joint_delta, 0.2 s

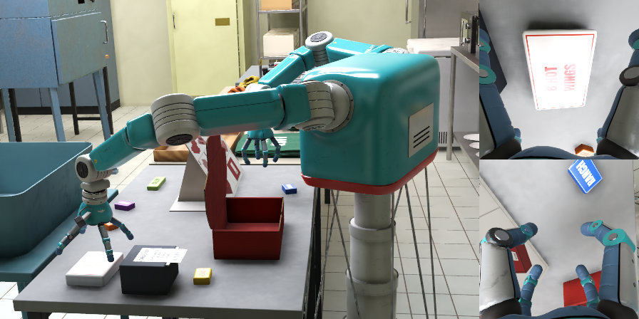R joints 92 44 -98 102 95 -66 -61, 434 -135 131, -1 0 -100, -71 70 0, 74, tips 0 -44 123, 44 0 123, 0 44 123, -44 0 123. L joints 72 71 -99 67 105 -55 -107, 512 536 72, 9 3 -100, 39 92 6, 126, tips 0 93 110, 93 0 110, 0 -93 110, -92 0 110. Torso joints 487. Base. Camera -621 1569 714, 53 -80 -28, -84 -54 -4

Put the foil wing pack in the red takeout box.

R500500500502499500502501t500500500i501500500m500500500r500500500 L469467501457507524483500t500500500i500500499m500500500r499500499 B500500500
